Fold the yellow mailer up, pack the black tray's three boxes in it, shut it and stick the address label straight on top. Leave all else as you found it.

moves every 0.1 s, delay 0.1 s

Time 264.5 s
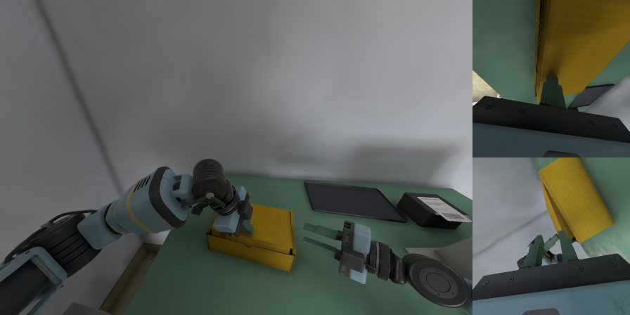C528 R544591314420525555504593464029e638573225 L509599322545589513528472592000e414577295

R503468472491496482500 L500516498
R503470475492496483500 L500513499
R502483486495498490500 L500507499
R501496496 L499498499
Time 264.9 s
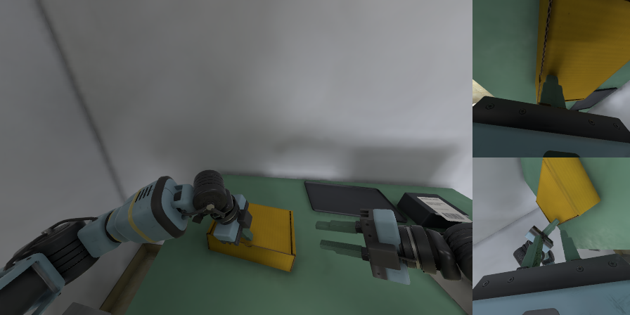C528 R545579304427549547529585455034e641564225 L509604321545588514528472592000e413579294

L495481499
L491464501500502501500
L487460503500507503500
L484464506501514506500
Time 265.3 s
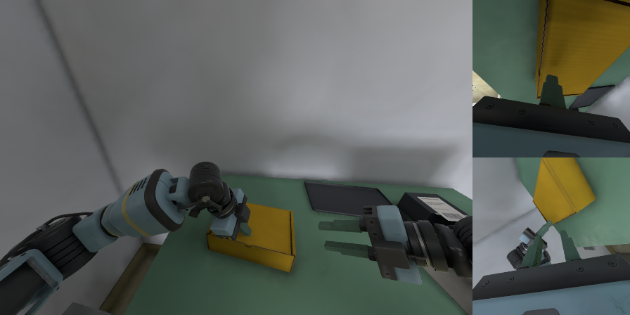C528 R545579303427550546529584454034e640563225 L506594321544589512530472591000e412572296

L481470510502522509500
L478473513503527511500
L476475513504529512500
L476475513504530513500e506467505
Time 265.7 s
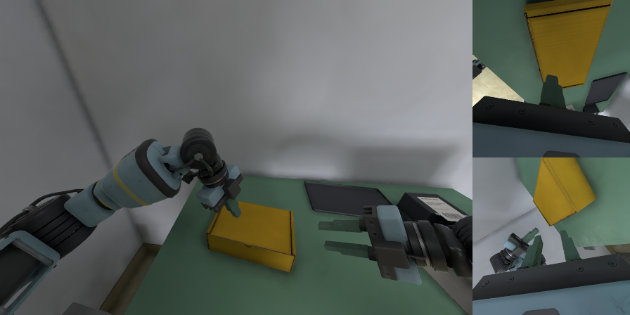C528 R545579303427550546529584454034e640563225 L497581325534594502562476574000e413560299

L476475513503530513500e504457503
R500500500 L480478512503524511500e501459500
L488488507502513506500e500477499
hold
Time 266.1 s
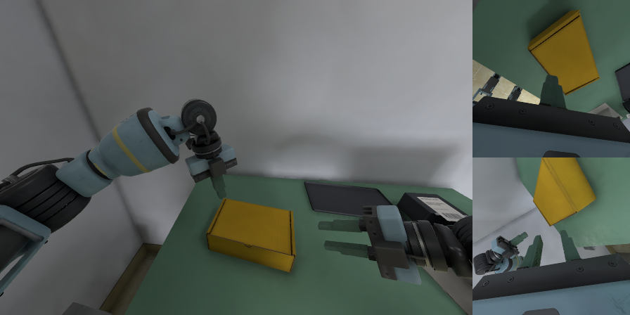C528 R545579303427550546529584454034e640564225 L488572331517598497589485544000e414546299

L500500500
hold
hold
L501501499499499499500
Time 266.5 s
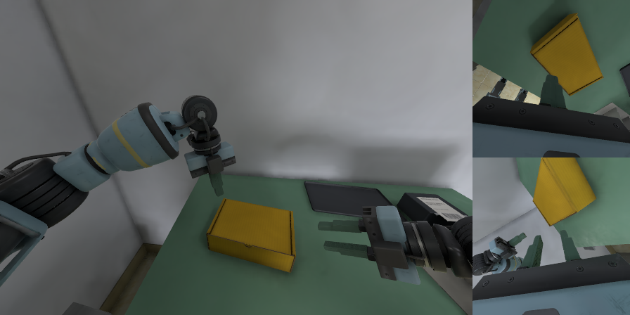C528 R545579303427550546529584454034e640564225 L488572331517599497590486542000e415546299

L503502497497498498500e497500499
L505504495495496496500
L508505493492494494500e498500500
L511506491489492493500e496498499
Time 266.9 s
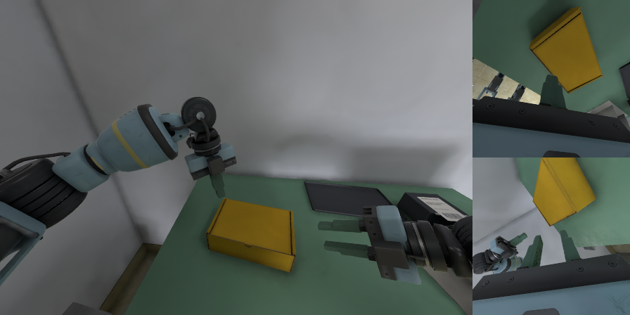C528 R545579303427550546529584454034e640563225 L490573328522597491586485548000e414546299

L512506489487489492500e494498498
L514505488484486491500e494499498
L515503488481484490500e493500498
L517503489478481489500e492502498
